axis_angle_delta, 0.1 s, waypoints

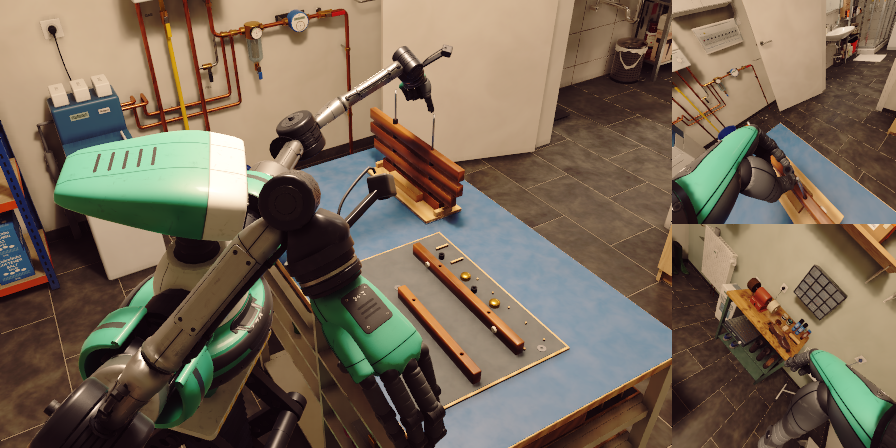R 431 -321 594, 0 0 -100, 88 -48 0, 96, tips 15 -12 123, 21 106 124, 4 106 125, -13 107 122, -28 104 102. L 264 882 337, 34 16 -93, 39 -92 -1, 3, tips 15 -34 125, 16 -60 126, 7 -44 65, -10 -43 57, -22 -41 52. Base. Camera 523 -715 1096, -27 77 -58, 95 30 -5

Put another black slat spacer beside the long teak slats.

right position: -0.1 0.0 0.0; rotation: 0.55 0.31 0.77 0.2
left position: 0.4 -0.2 0.1; rotation: 0.05 0.01 -1.00 0.7; gripper: 0.0; thumb: 0.0 -0.8 -0.2; index: 0.2 0.8 -0.3; middle: 0.0 0.0 0.0; ring: 0.0 0.0 0.0; little: 0.1 0.1 0.1
base: 0.1 0.0 0.0
